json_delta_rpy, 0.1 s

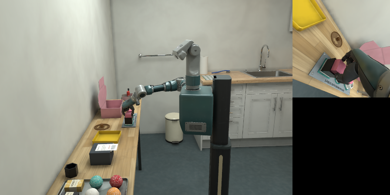R 537 -384 906, 8 -35 -93, 98 19 1, 25, tips 16 18 124, 15 71 125, 6 45 63, -10 43 56, -22 42 51. Base. Camera 8 1229 1501, 22 -94 -27, -97 -22 -4

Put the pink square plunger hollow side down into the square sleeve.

{"arm": {"position": {"x": -0.2, "y": 0.3, "z": -2.2}, "grip": 0.10}}
